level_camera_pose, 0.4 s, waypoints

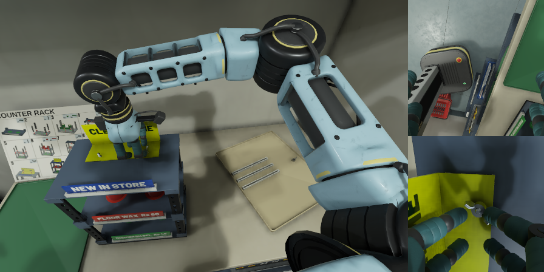R -176 367 332, -2 98 18, 12 18 -98, 15, tips 18 -16 131, 19 15 131, -19 16 131, -19 -16 131. L -487 456 -57, 8 100 4, -38 0 93, 112, tips 19 66 131, 19 -66 131, -19 -66 131, -19 66 131. Base. Head -32 44. Camera 1577, 0 70 72, 100 0 0
R456592333498598518512518402015t500500500i500500500m500500500r500500500 L378614236508600504462500593112t500500500i500500500m500500500r500500500 B500500500 E500500

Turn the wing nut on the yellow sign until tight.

R457589330499600505574504433013i500499500 Lm500499500
